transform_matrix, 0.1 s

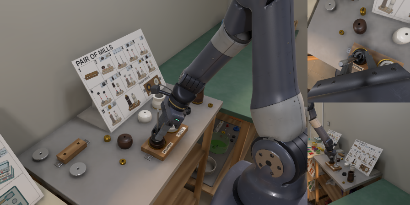R 428 -49 74, 34 31 -89, 64 -76 -2, 38. Base. Camera 95 489 648, 45 -68 -58, -83 -55 1
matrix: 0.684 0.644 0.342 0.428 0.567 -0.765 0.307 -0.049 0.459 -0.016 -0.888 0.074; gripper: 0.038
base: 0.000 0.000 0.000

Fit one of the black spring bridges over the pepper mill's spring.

matrix: 0.683 0.645 0.342 0.428 0.568 -0.764 0.306 -0.048 0.459 -0.015 -0.888 0.066; gripper: 0.000
